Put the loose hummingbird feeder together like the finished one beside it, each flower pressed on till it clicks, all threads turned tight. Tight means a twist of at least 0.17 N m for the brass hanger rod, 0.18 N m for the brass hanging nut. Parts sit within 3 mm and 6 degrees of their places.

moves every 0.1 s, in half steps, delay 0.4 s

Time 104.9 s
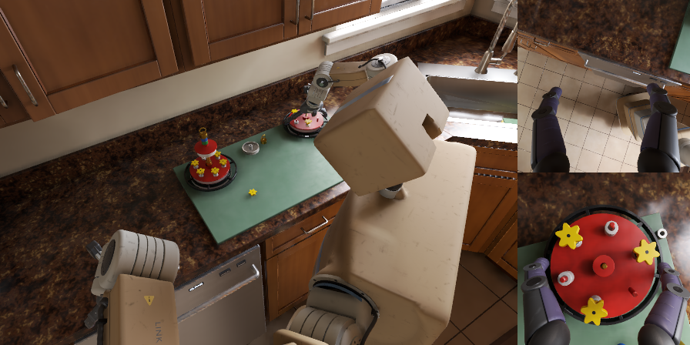C545 R537716551489588545597500524126t500412638i500587638e587632492 L424654328463588530563500578126t500575646i500426647e469597257

Rt500499500i500495503
Rt500497498i500493504
Rt500503502i500491504
Rt500515506i500475508
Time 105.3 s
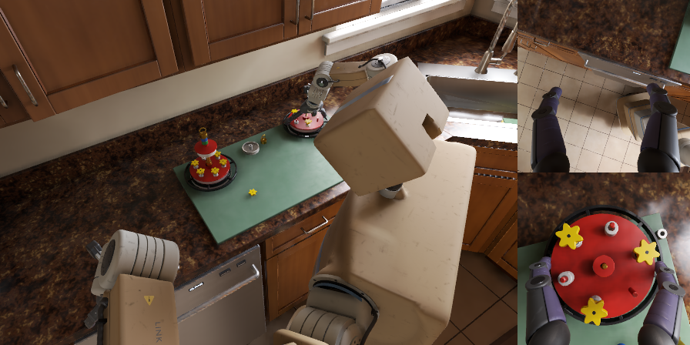C545 R537716551489588545597500524126t500417641i500583641e587632492 L423654328463588530563500578126t500575646i500426647e469597257

Rt500526509i500459508
Rt500528508i500454507
Rt500528508i500453507
hold
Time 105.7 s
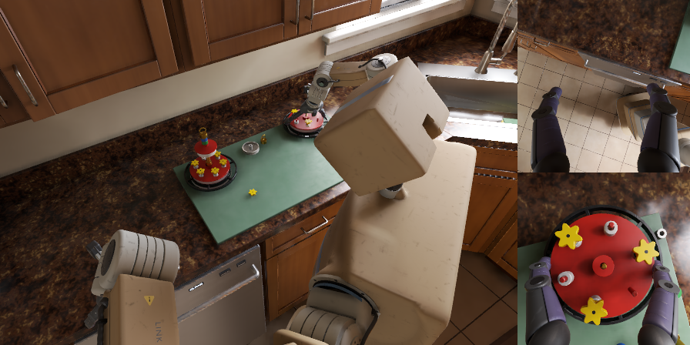C545 R537716551489588545597500524126t500418642i500578644e588632492 L424654328463588530563500578126t500575646i500426647e469597257

hold
hold
R492498477
R484498456
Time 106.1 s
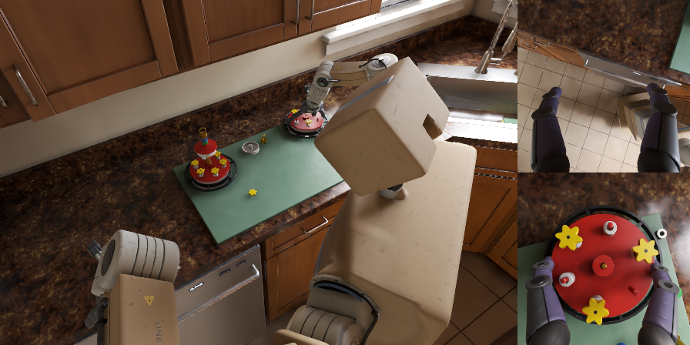C545 R537716551488588545597501524126t500420643i500576645e588632492 L424654328463588530563500578126t500575646i500426647e468597257

R476500442
R473500438
R473500436
R473500436
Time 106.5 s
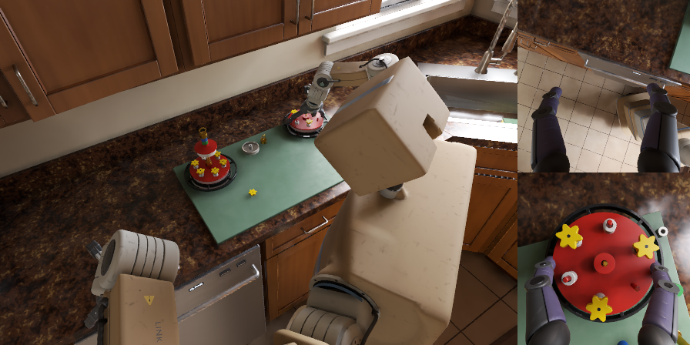C545 R537716549488588546597501523126t500423644i500577645e588632492 L424654328463588530563500578126t500575646i500426647e468597257

R474500437t500522506i500453507
R476500438i500452507
R477500436i500451507
R475500435
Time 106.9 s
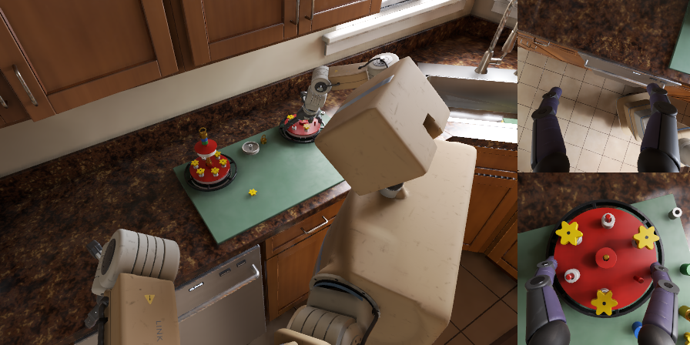C545 R531716536488588546597501523126t500424644i500576645e587632492 L423654328463588529563500578126t500575646i500426647e468597257

R475500435t500522506i500453507
R477500436
R483500434
R490500434
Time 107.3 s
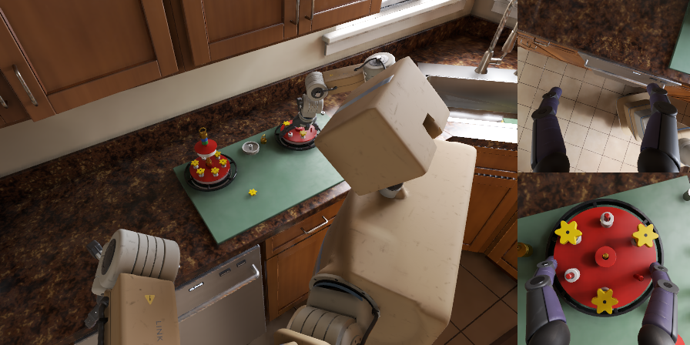C545 R527716525488588546597501523126t500424644i500575645e584631492 L424654328463588529563500578126t500575646i500426647e468597257

R498500432e470492496
R503500430i500452506e468488495
R505500431e462486494
R505500431e458480492
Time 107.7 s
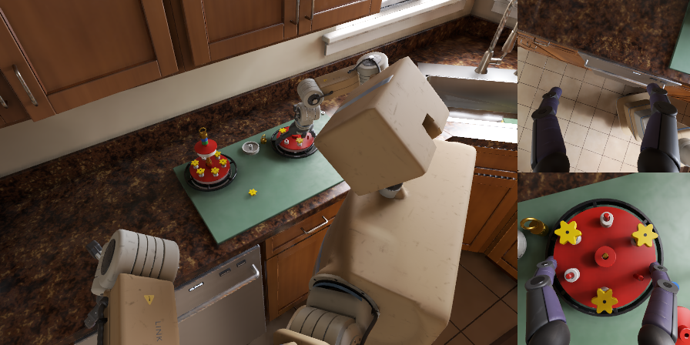C545 R523716514488588546597501523126t500423644i500575646e578631492 L423654328463588529563500578126t500575646i500426647e469597257

R506500434e453474489
R506500434e448476486
R507500437e445484484
R506500446e452484484
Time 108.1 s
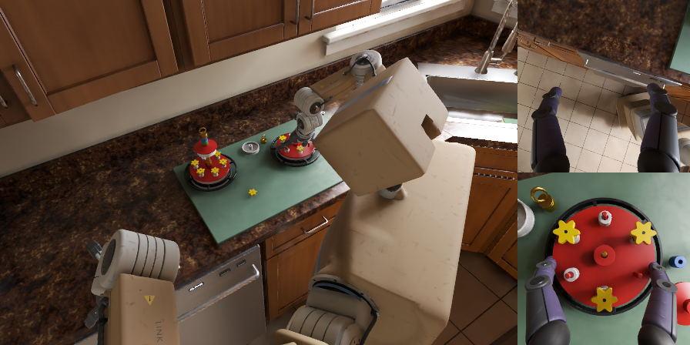C545 R524716502488588546597501523126t500423644i500574646e572628491 L423654328463588529563500578126t500575646i500426647e469597257

R507500465
hold
hold
hold
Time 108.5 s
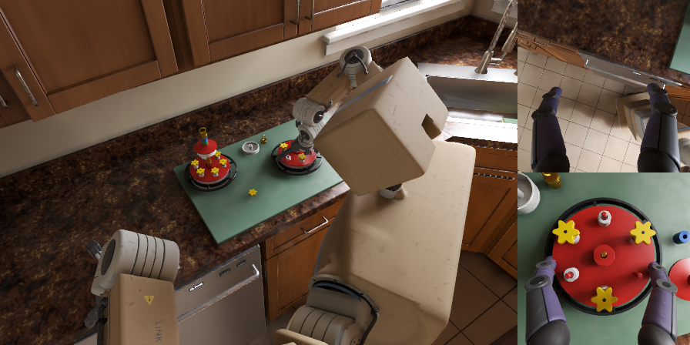C545 R524716491488588546597501523126t500422644i500573646e563623488 L423654328463588530563500578126t500575646i500426647e469597257

hold
hold
R501498498500500500500
hold
hold
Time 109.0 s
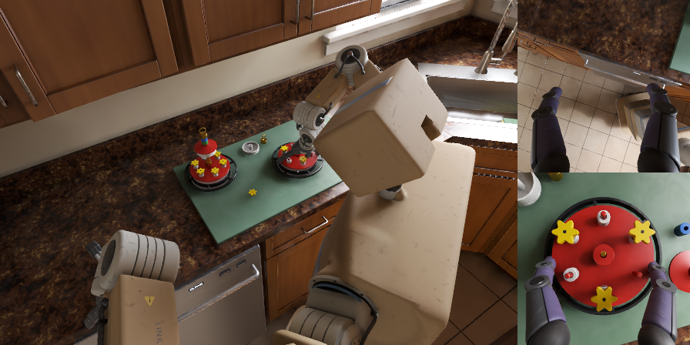C545 R525716489488588545597501523126t500422643i500573646e562623487 L423654328463588530563500578126t500575646i500426647e469597257

hold
R501498498500500500500
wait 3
Rt500518506i500464506
Rt500507503i500486504
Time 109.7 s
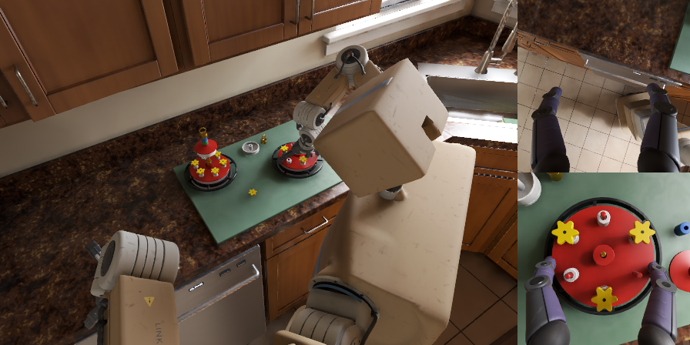C545 R525716489488588545597501523126t500422643i500573646e562623487 L423654328463588530563500578126t500575646i500426647e469597257

Rt500499500i500501500
Rt500497499i500503499
Rt500496498i500504498
Rt500487491i500514491
Rt500491493i500515490
Rt500495496i500510493
Rt500501500i500503498
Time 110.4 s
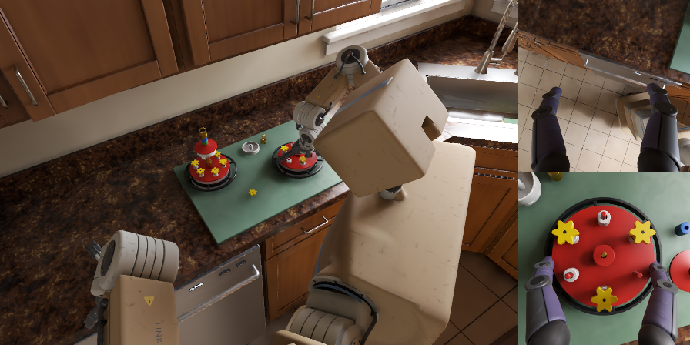C545 R524716489488588545597501523126t500418642i500576645e562623487 L423654328463588530563500578126t500575646i500426647e469597257

Rt500502501
hold
Rt500501501
hold
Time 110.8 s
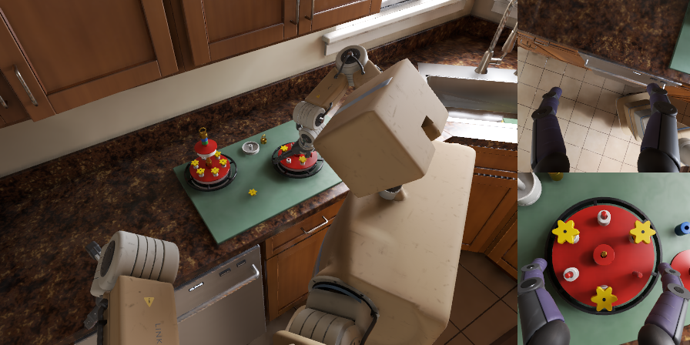C545 R525716489488588545597501523126t500410636i500589637e562623487 L423654328463588530563500578126t500575646i500426647e469597257

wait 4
R503498499
R504498500501498498500
hold
hold
hold
R501478498e500478496
R502456497e503458490
